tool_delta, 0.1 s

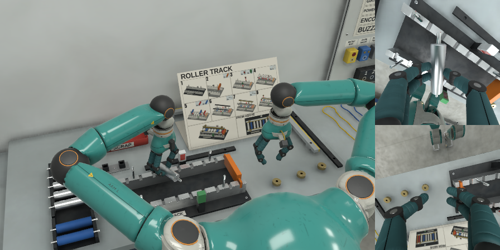R 269 831 889, -1 100 -1, -99 -1 -14, 35, tips 0 -26 145, 12 26 146, -12 26 146. L -70 864 876, -1 100 0, 67 1 75, 21, tips 0 19 144, 12 -19 146, -12 -19 146. Base. Camera 1003, 0 62 78, 100 0 0

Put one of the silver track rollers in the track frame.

R500500500500500500500t500499500i500499500m500499500 L468553497499501524485t500487495i500511497m500510496 B500500500
